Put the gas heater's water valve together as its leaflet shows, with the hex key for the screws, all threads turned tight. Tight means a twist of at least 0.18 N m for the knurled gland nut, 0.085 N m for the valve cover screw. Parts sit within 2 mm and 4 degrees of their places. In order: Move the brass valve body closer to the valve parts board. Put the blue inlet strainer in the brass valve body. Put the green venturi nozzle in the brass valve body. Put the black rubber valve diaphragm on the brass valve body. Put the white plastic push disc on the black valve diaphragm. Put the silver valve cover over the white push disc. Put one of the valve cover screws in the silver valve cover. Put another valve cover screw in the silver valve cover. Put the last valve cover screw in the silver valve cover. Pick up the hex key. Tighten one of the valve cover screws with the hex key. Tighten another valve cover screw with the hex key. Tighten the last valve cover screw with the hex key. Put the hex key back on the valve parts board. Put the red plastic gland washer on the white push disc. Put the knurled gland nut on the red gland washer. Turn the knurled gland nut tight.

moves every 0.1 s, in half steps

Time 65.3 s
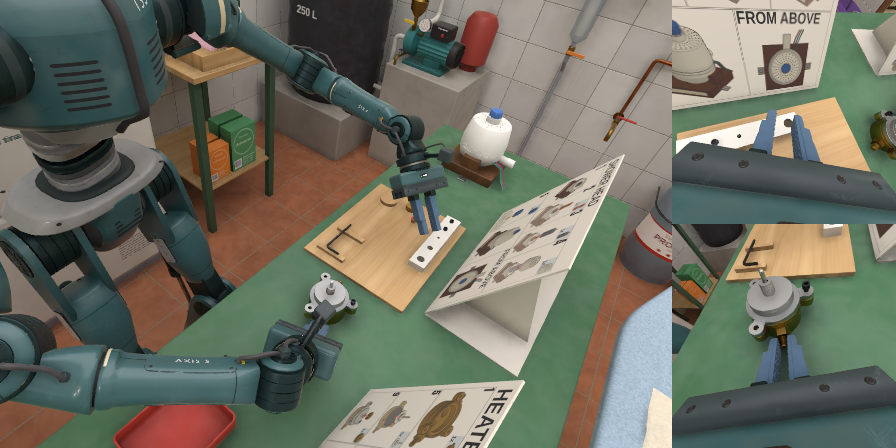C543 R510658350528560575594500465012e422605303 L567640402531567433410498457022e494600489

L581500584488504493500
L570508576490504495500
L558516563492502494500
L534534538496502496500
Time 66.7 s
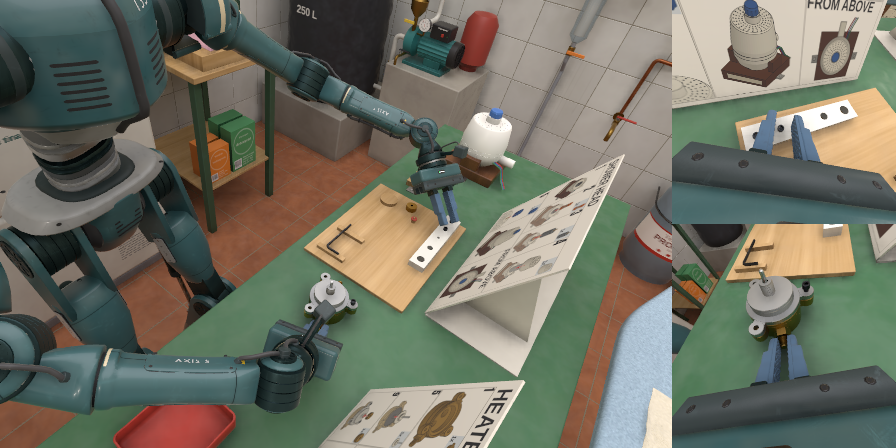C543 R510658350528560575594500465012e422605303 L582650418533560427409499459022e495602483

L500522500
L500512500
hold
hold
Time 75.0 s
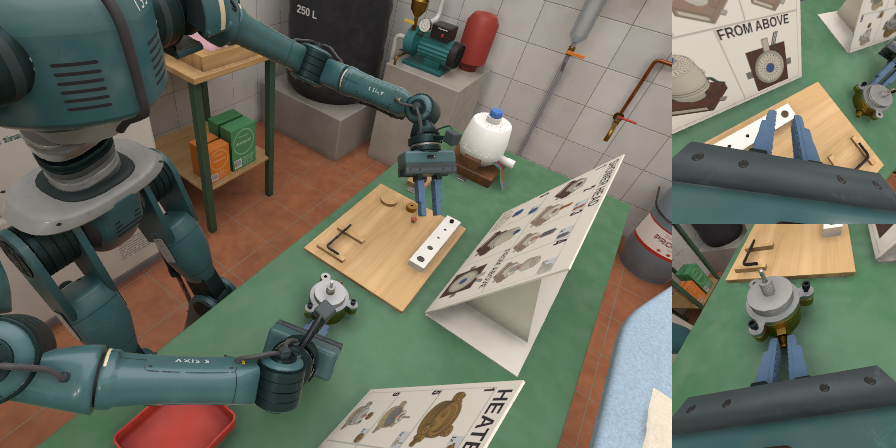C543 R510658350528560575594500465012e422605303 L565633407516569429402501479022e496596489

L592500577490456497500
L590506575488456497500
L584516571488458497500
L563538555490466497500
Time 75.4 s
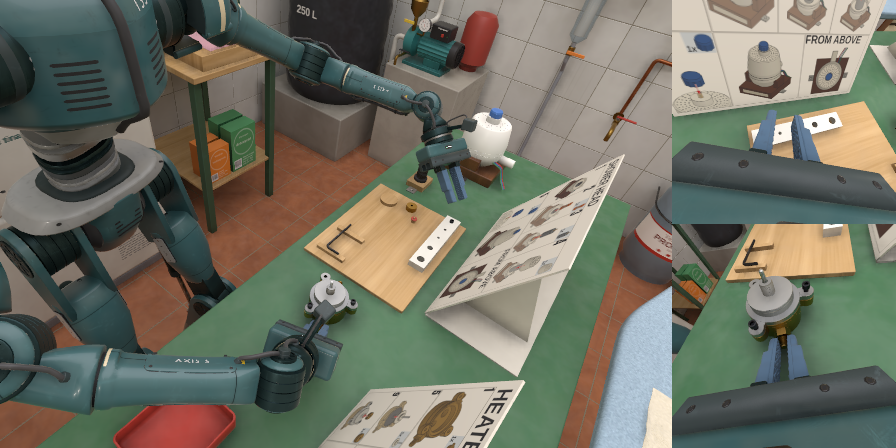C543 R510658350528560575594500465012e422605303 L584635422539562432413500450022e495596491

L540558532492476496500
L517564511496488498500
L504556502
L500532500
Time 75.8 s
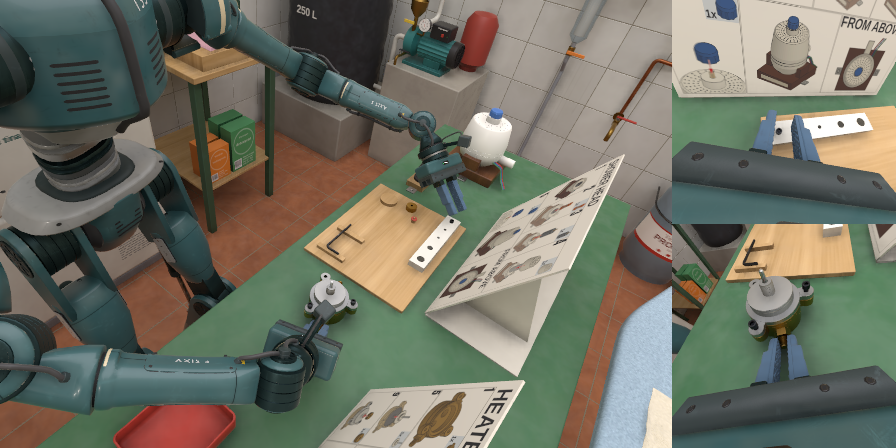C543 R510658350528560575594500465012e422605303 L587647425545560434418499443022e494601488

L500512500
hold
hold
L500512498
L500524500
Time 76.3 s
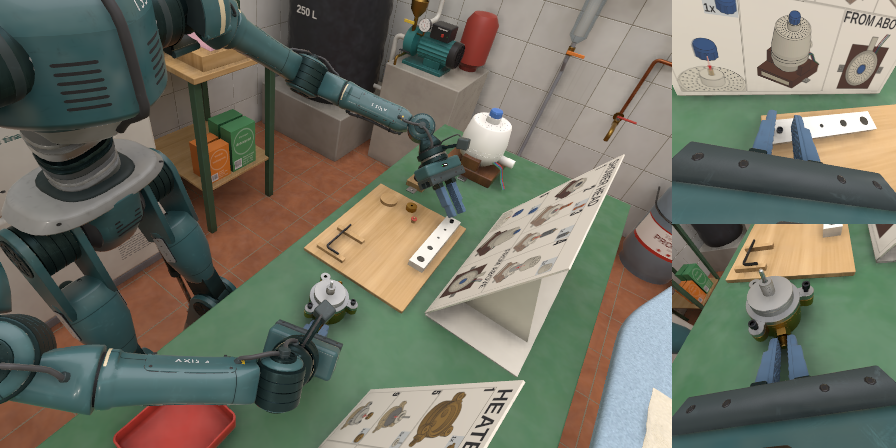C543 R510658350528560575594500465012e422605303 L588649425545560434418499443022e494602487

L500526500
L500522500
hold
hold
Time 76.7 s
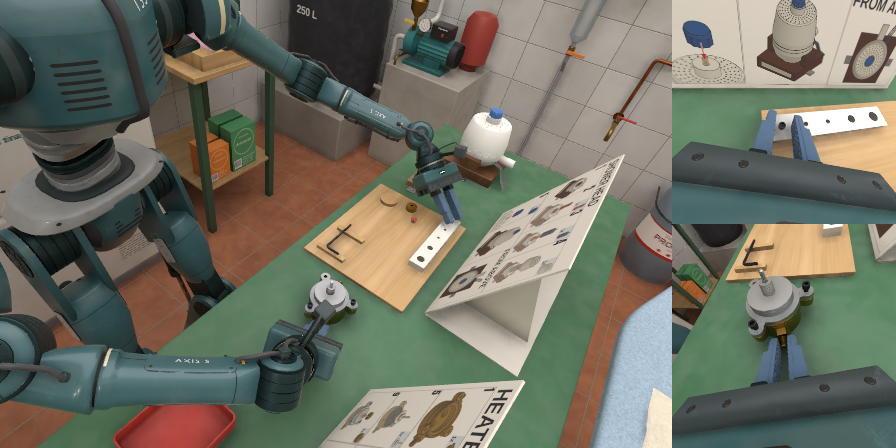C543 R510658350528560575594500465012e422605303 L588653425545560434418499443022e494603484

L500500500
hold
L500502500500500500478
hold
L500500500
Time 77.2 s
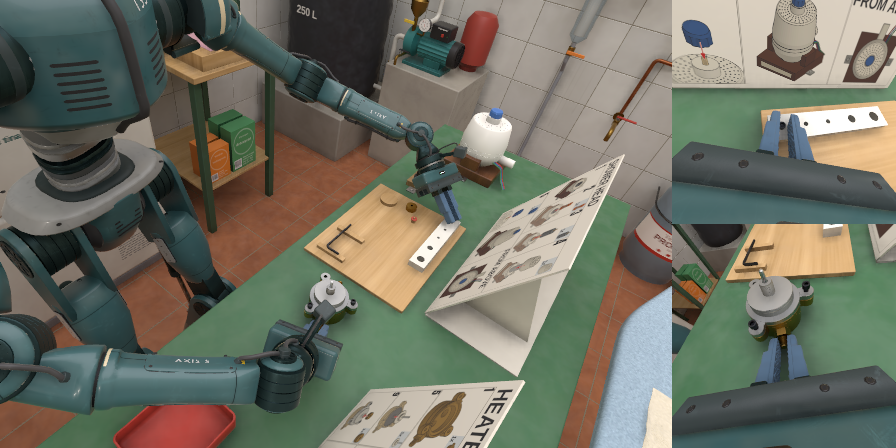C543 R510658350528560575594500465012e422605303 L588653425545560434418499443009e494603484

hold
hold
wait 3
L500480500
L500456500
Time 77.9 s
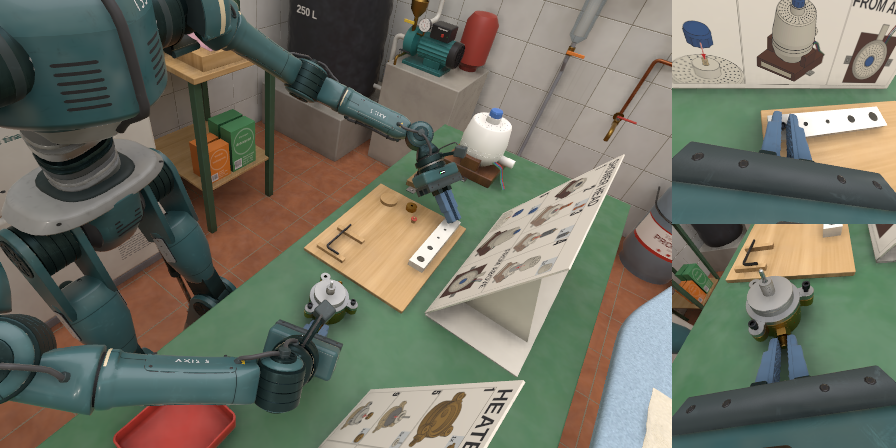C543 R510658350528560575594500465012e422605303 L588652425545560434418499443009e494603485

L500424500502508500500
L492404496504516502500e511464523
L465408478506526502500
L435432456506532502500
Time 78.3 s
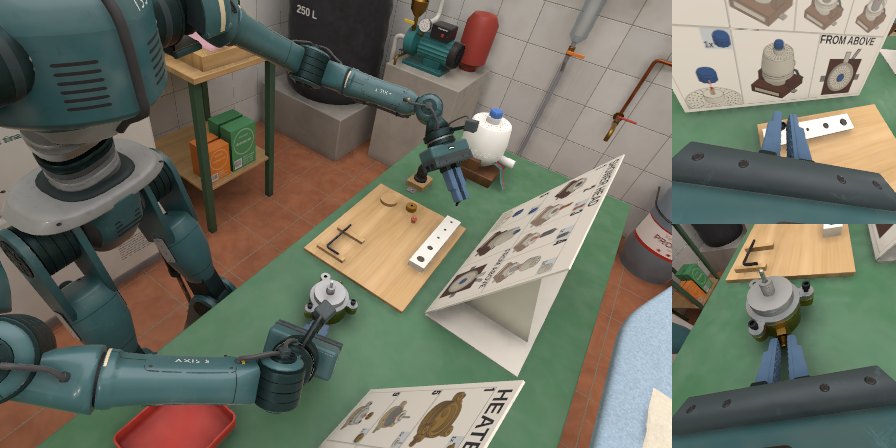C543 R510658350528560575594500465012e422605303 L584634423537562431412500452009e495596490

L412464439504534504500
L402488431504536504500
L396502430502536502500
L396502428502538502500
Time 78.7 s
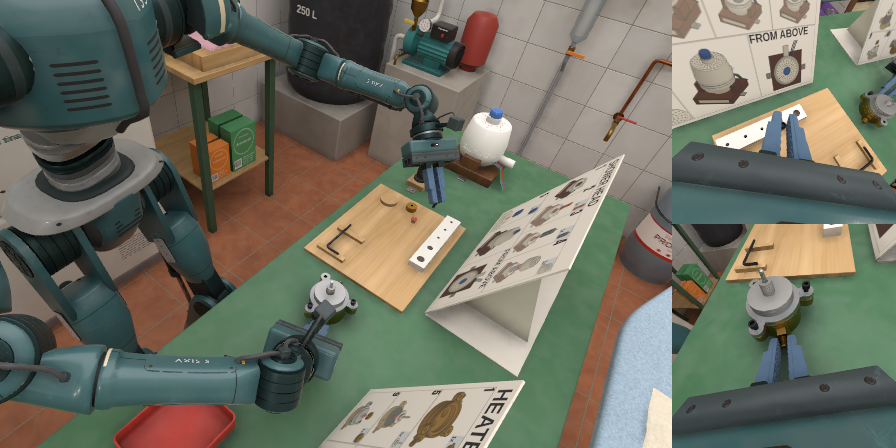C543 R510658350528560575594500465012e422605303 L565630410519565426403500476009e494595494

L396502428500538502500
L398500428500536502500
L398502430498536502500
L398500430498536502500
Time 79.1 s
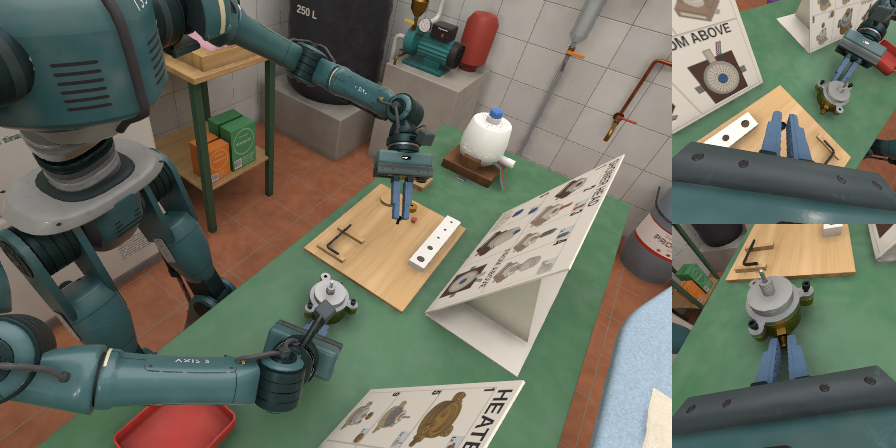C543 R510658350528560575594500465012e422605303 L543630395498565424400499502009e493597492

L398500430496536502500
L398502430494536502500
L398506432494536502500
L404512435494534500500
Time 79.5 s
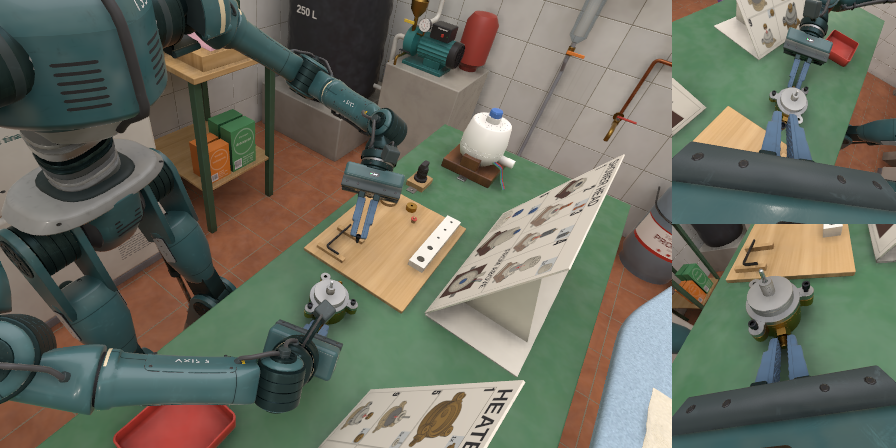C543 R510658350528560575594500465012e422605303 L521630381477562425404499528009e494602485

L427534450494528500500
L452558469494520502500
L477564485496512502500
L494556496
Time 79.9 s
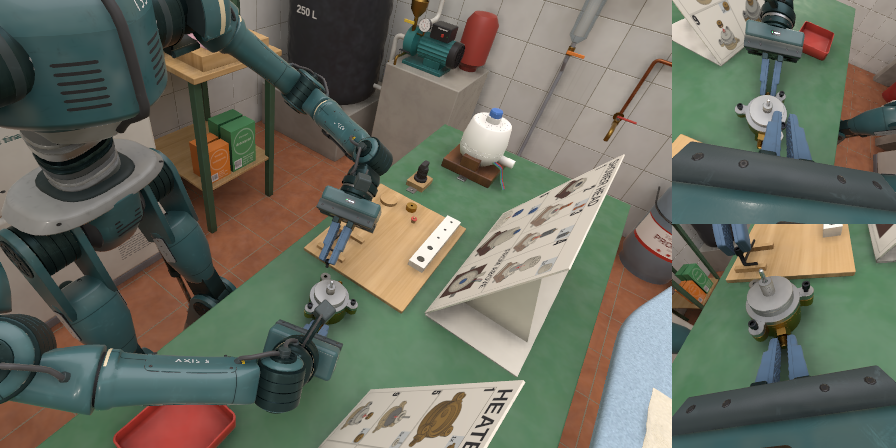C543 R510658350528560575594500465012e422605303 L509640373465559427410499543009e492608478

L500534500
hold
hold
hold
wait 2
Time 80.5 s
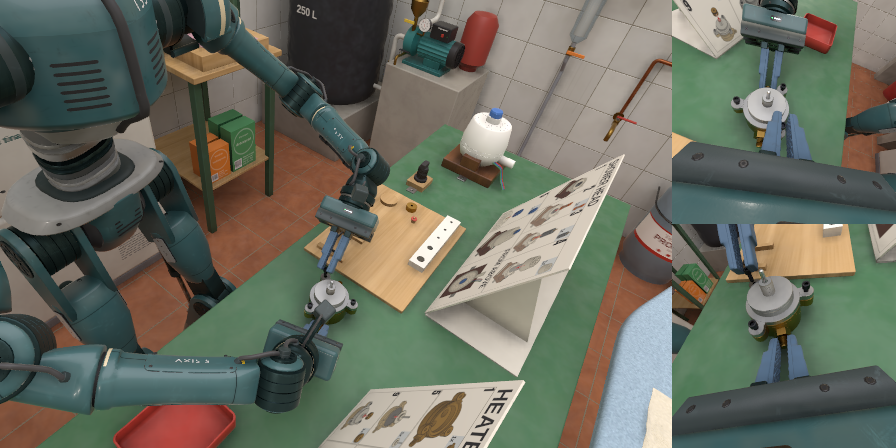C543 R510658350528560575594500465012e422605303 L509644373465559427410499543009e491610478

L502498502
hold
hold
hold
L500504500
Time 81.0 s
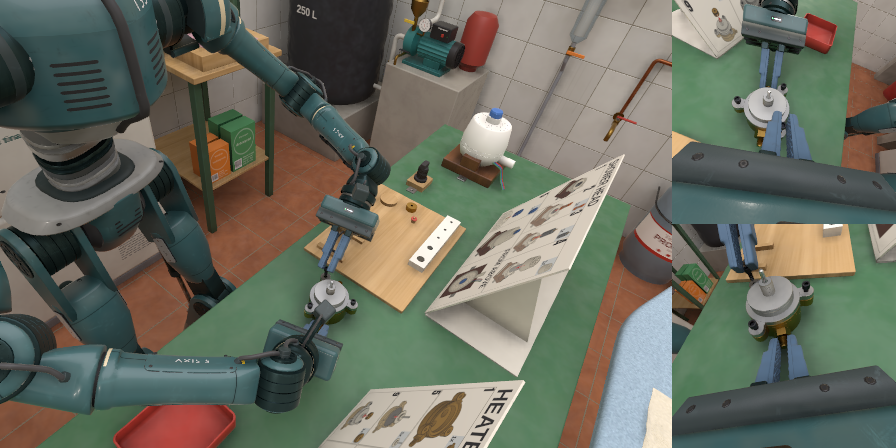C543 R510658350528560575594500465012e422605303 L510644373465559427410499543009e491610478

L500508500
L500512502
L500512502
hold
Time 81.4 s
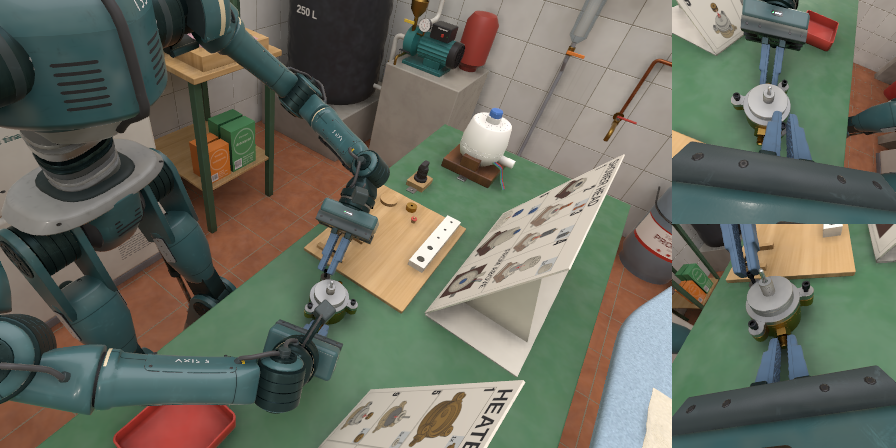C543 R510658350528560575594500465012e422605303 L510646373465559427410499543009e491610478

hold
hold
L500502500
L500504500
L500508498
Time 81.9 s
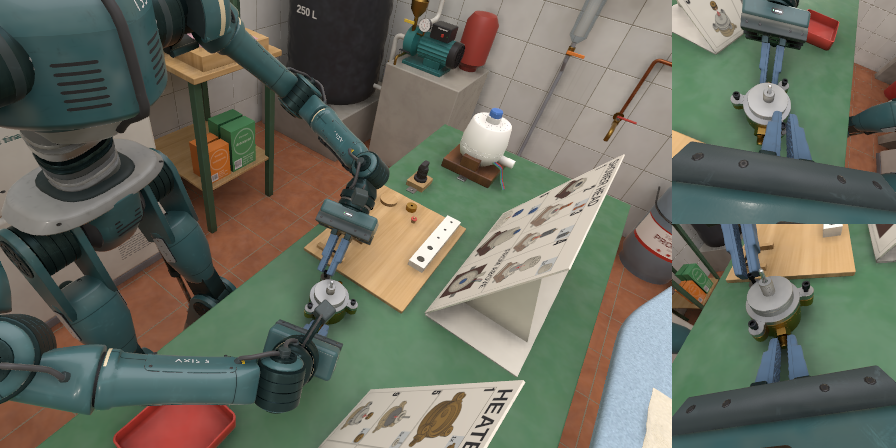C543 R510658350528560575594500465012e422605303 L510647373465559427410499543009e491610478

L500508498
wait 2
L500500500
hold
L500500500500500500510
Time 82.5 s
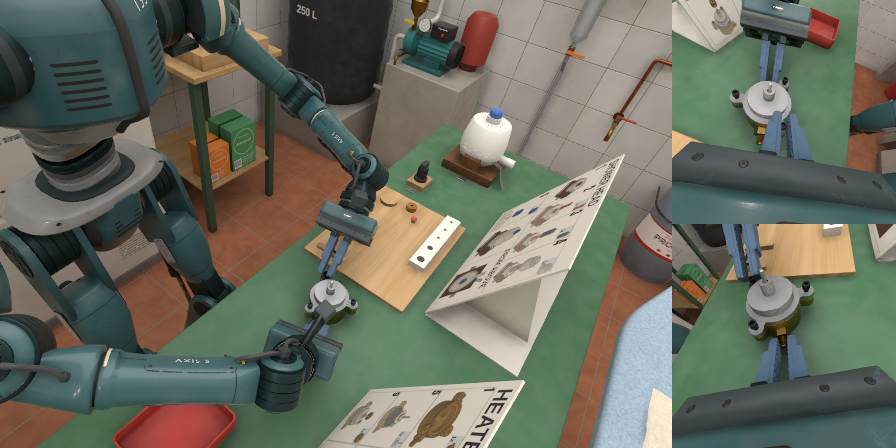C543 R510658350528560575594500465012e422605303 L510648373465559428410499543009e491611477

L500500500500500500505
hold
hold
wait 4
L498502500
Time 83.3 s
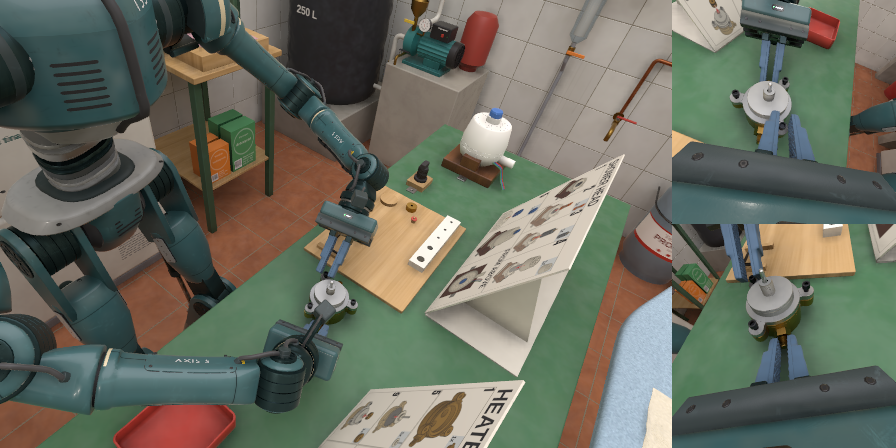C543 R510658350528560575594500465012e422605303 L510648373465559427410499543014e491611477

hold
hold
hold
L500488500
L500474502502500498510
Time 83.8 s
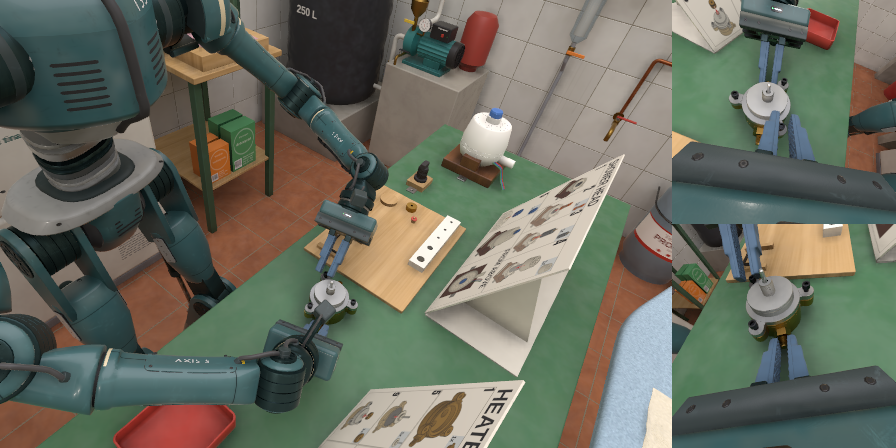C543 R510658350528560575594500465012e422605303 L509646373465559428410499543014e491611478

L505454510513500489500
L507442524527502480500
L513452545539504474500
L518476565544506471500
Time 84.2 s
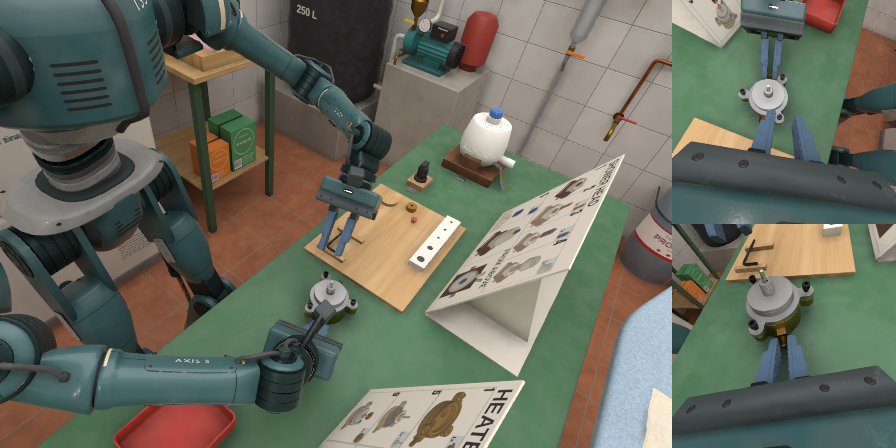C543 R510658350528560575594500465012e422605303 L511637380474578443411504545024e497602480

L520490575546506471500
L518496577546508471500
L518500579546508471500
L518502577547508473500
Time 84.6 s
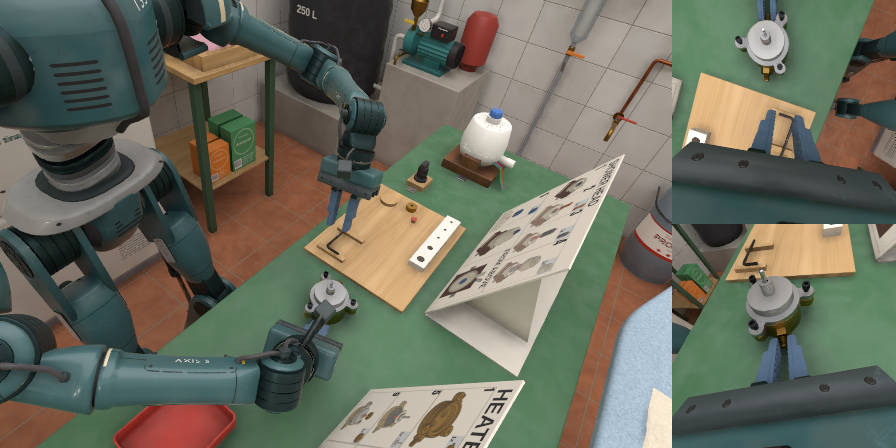C543 R510658350528560575594500465012e422605303 L515636397491596473415507552024e501593483

L518510575549508475500
L516522569551508475500
L511542549551508477500
L506560530547508479500
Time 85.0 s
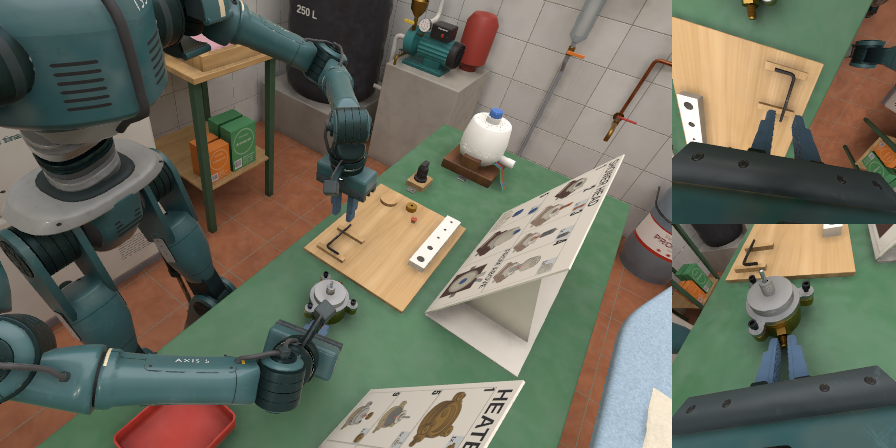C543 R510658350528560575594500465012e422605303 L518643409508599508419502559024e504591480

L503562512533508484500
L500554504518504491500
L500532502508502498500
L500512500
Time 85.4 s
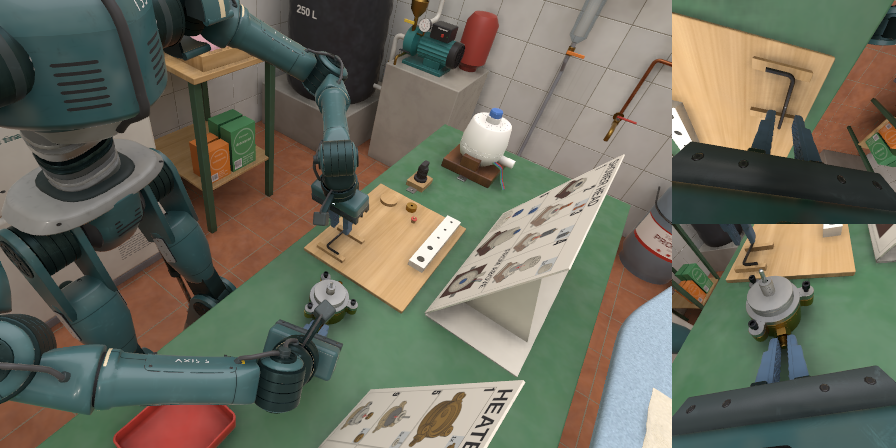C543 R510658350528560575594500465012e422605303 L519652410514597520421499561024e504595474

hold
hold
L500512500
L500524500e492516498
L500528500
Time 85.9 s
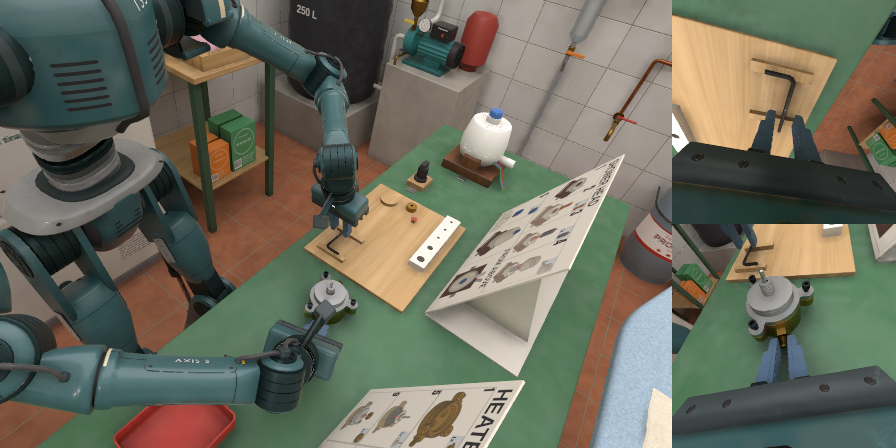C543 R510658350528560575594500465012e422605303 L519655410514597520421499561024e503596473

L498522498
L500512498
L500506500
hold
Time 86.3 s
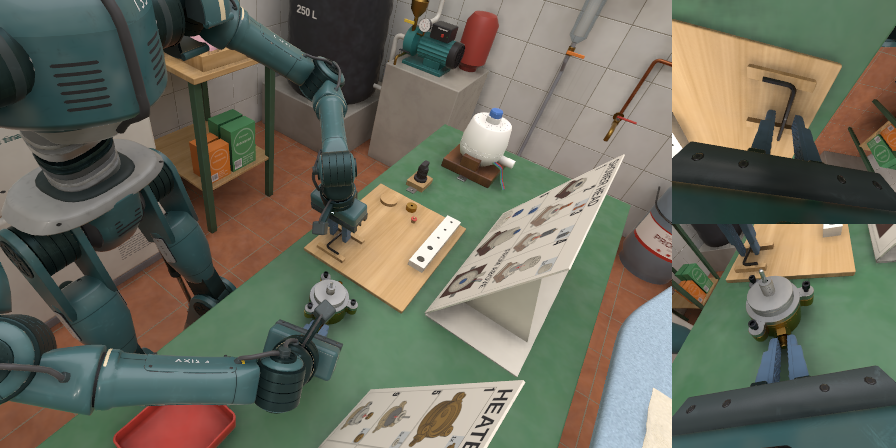C543 R510658350528560575594500465012e422606303 L519658410514597520421499561024e503598473

hold
L500500500500500500476
hold
hold
